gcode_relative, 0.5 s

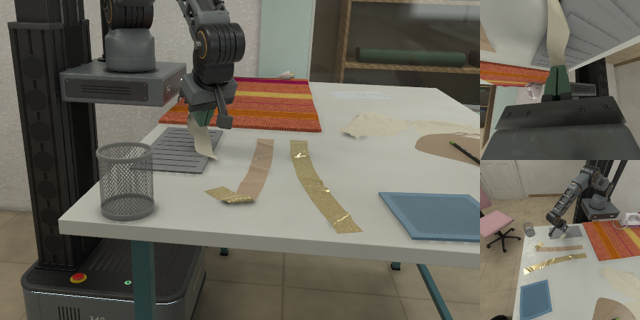R 336 -381 831, -26 49 -83, -79 -60 -10, 1. Camera 505 -1299 1067, -9 94 -33, 99 11 3

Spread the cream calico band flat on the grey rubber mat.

G91 G1 X13.5 Y-3.6 Z-11.7 A4.7 B4.5 C-15.1 S0.0
